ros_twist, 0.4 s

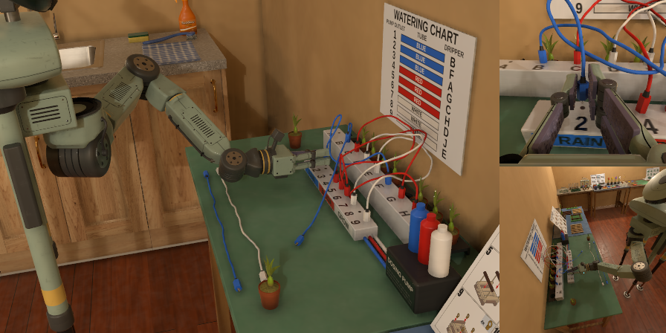R 832 -18 72, 99 -15 -6, -15 -99 0, 13. Base. Camera 133 -1215 720, 34 83 -44, 91 -41 -6

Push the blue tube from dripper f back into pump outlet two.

twist: {linear: {x: 0.000, y: 0.000, z: -0.043}, angular: {x: 0.00, y: 0.00, z: 0.00}}
gripper: {position: 0.000}
cmd_vel: {linear: {x: 0.000, y: 0.000}, angular: {z: 0.000}}
